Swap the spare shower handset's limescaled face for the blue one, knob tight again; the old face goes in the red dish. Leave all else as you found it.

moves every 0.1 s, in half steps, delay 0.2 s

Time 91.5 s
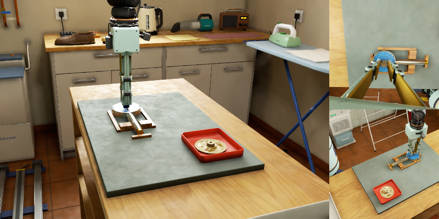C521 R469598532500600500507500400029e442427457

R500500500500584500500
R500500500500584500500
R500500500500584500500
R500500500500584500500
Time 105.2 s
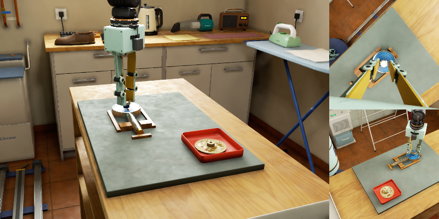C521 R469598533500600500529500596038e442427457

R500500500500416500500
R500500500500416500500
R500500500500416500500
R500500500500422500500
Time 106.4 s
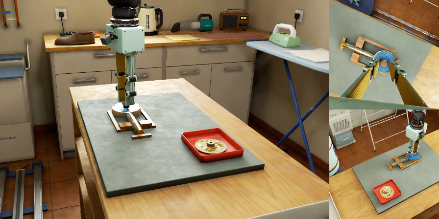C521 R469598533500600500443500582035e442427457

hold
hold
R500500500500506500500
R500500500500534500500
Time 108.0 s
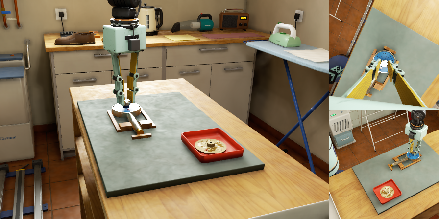C521 R469598532500600500590500544029e442427457

R500500500500586500500
R500500500500586500500
R500500500500588500500
R500500500500588500500
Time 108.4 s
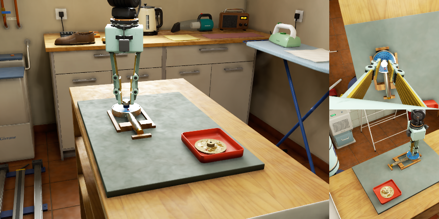C521 R469598532500600500600500491029e442427457

R500500500500586500500
R500500500500586500500
R500500500500588500500
R500500500500588500500
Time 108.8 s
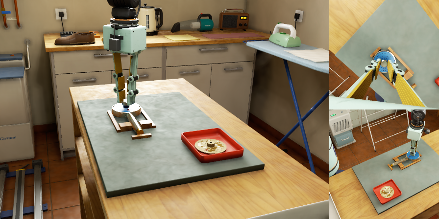C521 R469598532500600500575500434029e442427457

R500500500500586500500
R500500500500586500500
R500500500500588500500
R500500500500588500500
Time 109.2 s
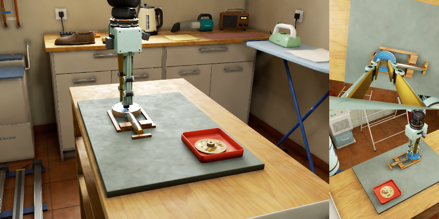C521 R469598532500600500523500403029e442427457

R500500500500580500500
R500500500500570500500
R500500500500564500500
R500500500500562500500
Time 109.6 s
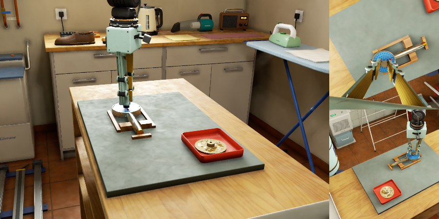C521 R469598532500600500461500408029e442427457

R500500500500564500500
R500500500500564500500
R500500500500564500500
R499500498500564500500
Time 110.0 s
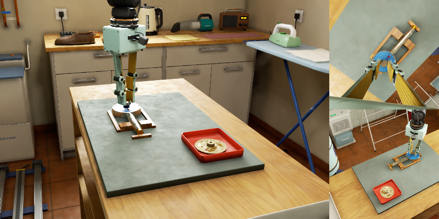C521 R469598533500600500429500429028e442427457

R499500498500564500500
R499500498500566500500
R499500498500548500500
R500500500500522500500
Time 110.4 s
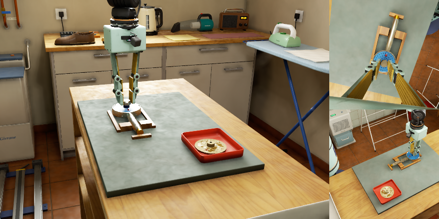C521 R470598533500600500406500467029e442427457

hold
hold
R500500500500500500532
hold
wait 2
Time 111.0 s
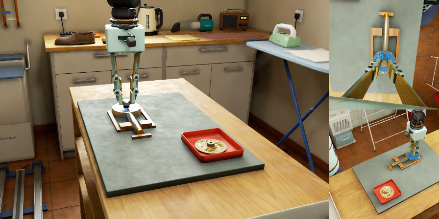C521 R470598532500600500403500476028e442427457

hold
hold
hold
hold
R500496500
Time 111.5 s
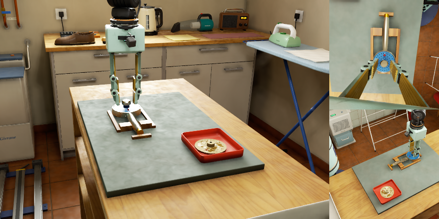C521 R470598532500600500403500476061e442427457

R500482500
R500466500
R500450500
R500440500
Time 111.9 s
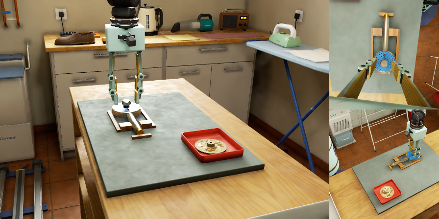C521 R470594532500600500403500476061e441425455

R500428500
R500422500
R500428500
R500442500
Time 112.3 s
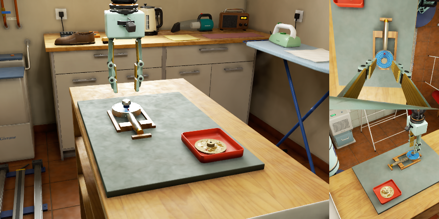C521 R470581533501600501403501476061e439419448

R500460500
R500474500
R500488500
hold
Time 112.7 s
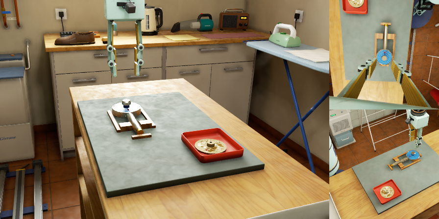C521 R470571532500600500403501476061e437415443

hold
hold
hold
hold
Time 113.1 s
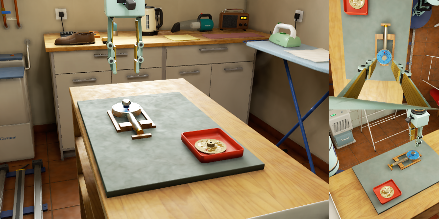C521 R470571532500600500403500476061e437415443

hold
hold
hold
hold
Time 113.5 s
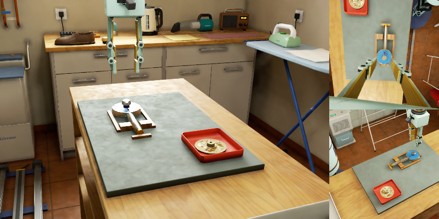C521 R470571532500600500403500476061e437415444

hold
hold
hold
hold
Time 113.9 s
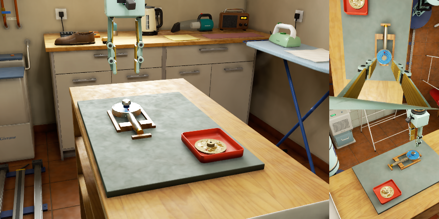C521 R470571532500600500403500476061e437415444

done
